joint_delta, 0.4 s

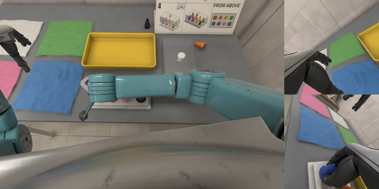R joints 50 0 -82 99 15 -80 55, 365 138 42, 0 0 -100, 82 58 0, 23, tips 15 25 124, 21 63 126, 4 62 125. L joints 29 19 6 122 14 -109 12, 481 330 183, 0 0 -100, -98 -19 0, 96, tips 15 12 123, 21 -106 124, 4 -106 125. Torso joints 334. Base. Head -9 66. Camera 118 -9 547, 40 -6 -91, -15 -99 0

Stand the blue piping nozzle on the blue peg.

R497501498496497506500504t500497500i500502500m500502500 E500500
